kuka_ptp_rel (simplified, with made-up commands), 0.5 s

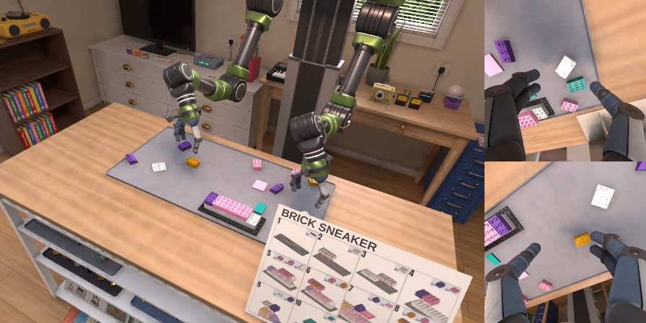R joints 9 26 96 39 -103 119, 614 -241 1019, 7 -2 -100, -40 -92 -1, 76, tips 0 -47 145, 12 46 146, -12 46 146. L joints -8 23 92 -37 -99 -120, 599 207 970, -1 -1 -100, 44 90 -2, 77, tips 0 48 145, 12 -46 147, -12 -46 147. Torso joints 667. Base. Camera 1371 286 1662, -73 -30 -61, -43 90 8

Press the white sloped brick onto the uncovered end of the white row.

R: PTP_REL {A1 -0.02, A2 0.29, A3 -0.55, A4 -0.50, A5 -0.54, A6 1.39}
R: GRIP(76.9)
L: PTP_REL {A1 0.05, A2 -0.04, A3 0.07, A4 0.01, A5 0.01, A6 -0.06}
L: GRIP(77.3)
